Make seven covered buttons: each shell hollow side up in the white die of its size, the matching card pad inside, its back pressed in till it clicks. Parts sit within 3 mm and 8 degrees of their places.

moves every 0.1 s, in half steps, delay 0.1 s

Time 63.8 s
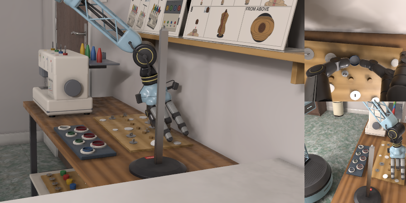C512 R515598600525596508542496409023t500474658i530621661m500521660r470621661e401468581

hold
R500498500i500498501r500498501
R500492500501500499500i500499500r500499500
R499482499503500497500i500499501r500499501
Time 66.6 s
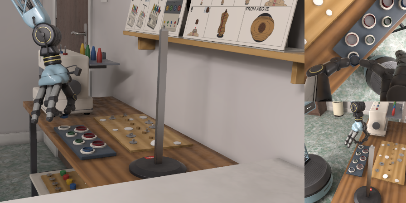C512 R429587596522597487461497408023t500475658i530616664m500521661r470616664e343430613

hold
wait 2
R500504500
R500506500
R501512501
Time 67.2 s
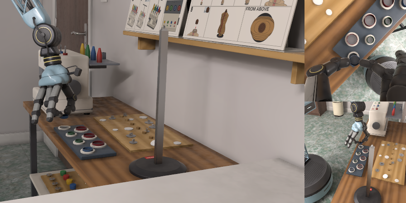C512 R429588596522597487461497408023t500475658i530616664m500521661r470616664e343430613

R501518501
R500524500
R499528501
R499526501
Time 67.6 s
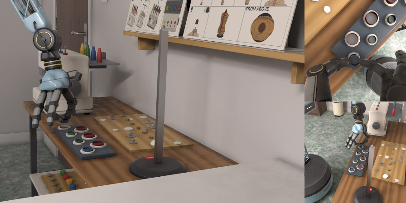C512 R429594596522597487461497408023t500475658i530616664m500521661r470616664e346433614

R499522501
R500514500
R500508500
hold
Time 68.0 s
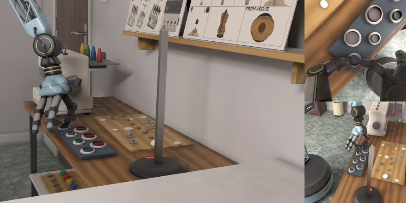C512 R429597597522597487461497408023t500475658i530616664m500521661r470616664e348435615

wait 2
R500502500t500501500m500498499
Rt500500501m500499500
R500500500t500499500m500501500
R500494500
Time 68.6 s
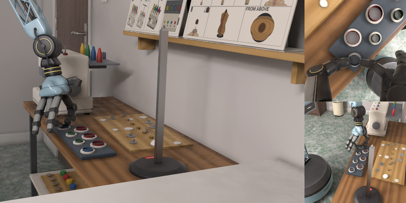C512 R429597597522597487461497408023t500474659i530616664m500521661r470616664e348436615

R499488499t500498499m500503500
R501482499501498501500i500505497m500504500r500505497
R516472501501496501500t500500499i500507495m500503500r500507495
R533466503502492504500t500501500i500506495r500506495
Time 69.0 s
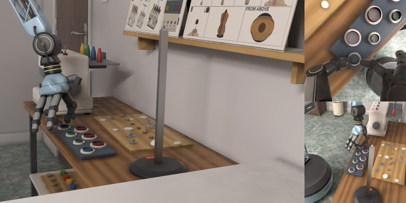C512 R429594597522597488462497408028t500473658i530620661m500524661r470620661e347433613

R560476508500484508500i500503497r500503497
R588490510502478513500i500505496m500500499r500505496
R604502510505472515500i500505496r500505496
R608504512506466517500
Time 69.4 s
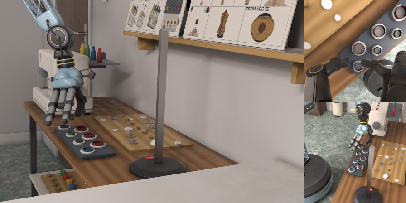C512 R447590599515599492478495403027t500474658i530624658m500524660r470624658e359436608

R604506510508468515500
R597508512508472512500
R580506510506478508500
R563504508506486505500
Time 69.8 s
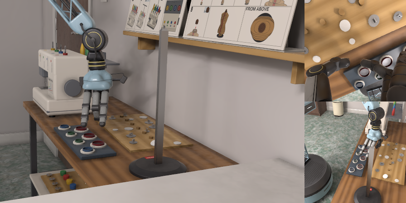C512 R467591602506600497499497400027t500474658i530623658m500524660r470623658e377445599

R543502506504492501500
R527502503
R511500502
hold
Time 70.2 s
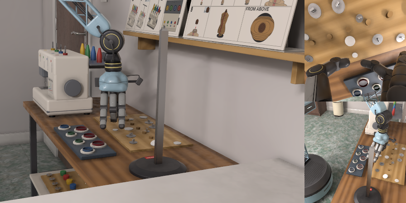C512 R473592603505600499503499400027t500474658i530623658m500524660r470623658e381449597

hold
hold
R500500500501500501500
hold
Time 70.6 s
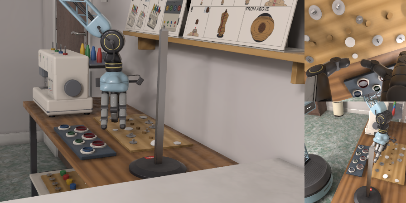C512 R474592603505600500503500400027t500474658i530623658m500524660r470623658e382449597

R500500500500500500500
hold
hold
hold
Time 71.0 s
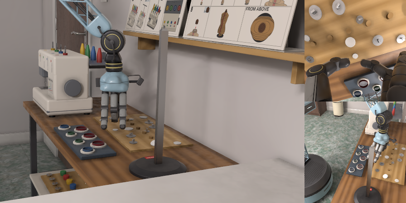C512 R474592603505600500503500400027t500474658i530623658m500524660r470623658e382449597

R500502500t500502500m500499500
R500506500t500501500
R500512500t500502499i500500499m500496499r500500499
R499518499t500501500i500501499m500499500r500501498
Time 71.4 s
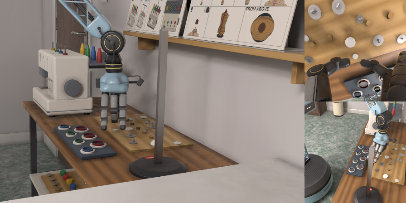C512 R474594603505600500503500400024t500475658i530621660m500522659r470621660e382450597

R499524499t500499500i500502498r500502498
R500528497t500502499i500502498m500497499r500503497
R501526499t500501500i500504497m500499500r500505496
R501520499m500499500
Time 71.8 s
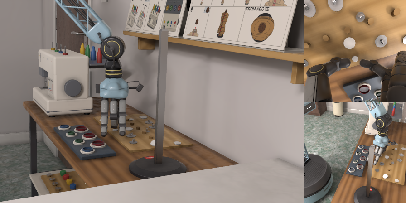C512 R474599603505600500503499400022t500476657i530621660m500521659r470620661e384453597

R499512499t500503499i500501499m500496499r500502498
R499508499t500500501i500502498m500500501r500503497
Rt500500501r500504496
Rr500505496
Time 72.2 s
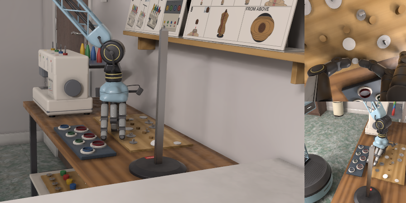C512 R474600603505600500503500400020t500477658i530624657m500520660r470621660e384454597

hold
hold
Rt500503500m500497500
Rt500505500m500495500
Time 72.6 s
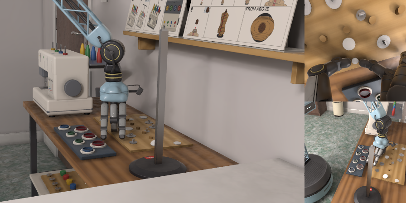C512 R474600603505600500503500400018t500478658i530625657m500519660r470625657e384454597

hold
Rt500504500m500495500
Rt500499500m500499500
Ri500498502r500498502
Ri500496503m500499499r500497503
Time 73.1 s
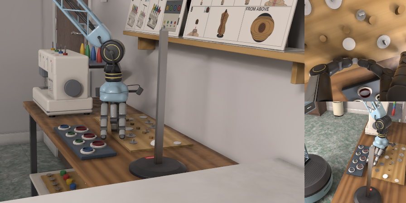C512 R474600603505600500503500400013t500480658i530625657m500516660r470625657e384454597

Rt500501500i500496504
Rm500499500
hold
Ri500500499
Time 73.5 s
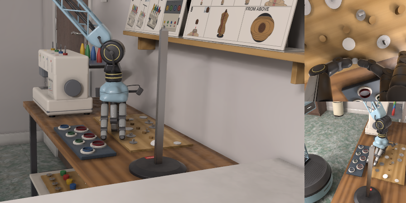C512 R474600603505600500503500400013t500480658i530621660m500516660r470622659e384454597

R500498500
R500488500e492496506
R499472499i500503497m500498499
R496452496500498500500
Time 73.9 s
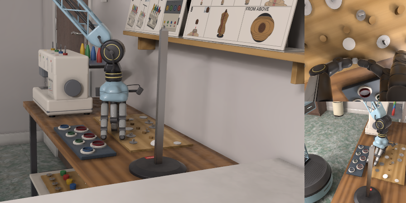C512 R473598602505600500503499400013t500480658i530617664m500516660r470622660e383453598

R479446484500496500500
R453452465500492500500
R428468448500490500500
R416486438499490501500
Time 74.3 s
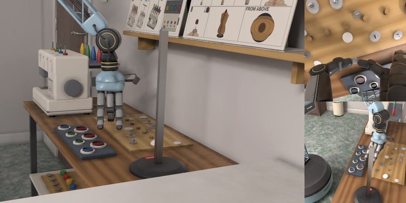C512 R464588596506600500508500400012t500480658i530616664m500516660r470622660e377439593

R413498435499490501500
R415502439500490503500
R424502444500492503500
R438502452499494501500
